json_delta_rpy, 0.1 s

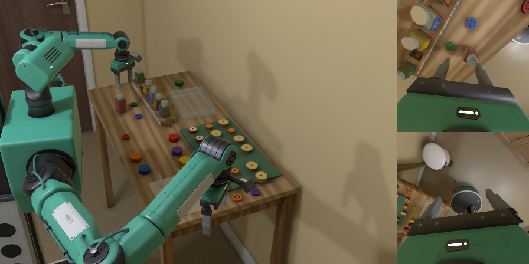R 502 -401 285, 0 0 -100, -56 -83 0, 110. L 333 681 148, -1 0 -100, -76 -65 0, 64. Base. Camera 263 -1279 1154, 18 81 -55, 98 -21 1

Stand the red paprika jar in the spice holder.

{"left": {"position": {"x": -5.8, "y": -4.6, "z": -3.2}, "rotation": {"roll": -0.1, "pitch": 0.0, "yaw": -3.3}}}
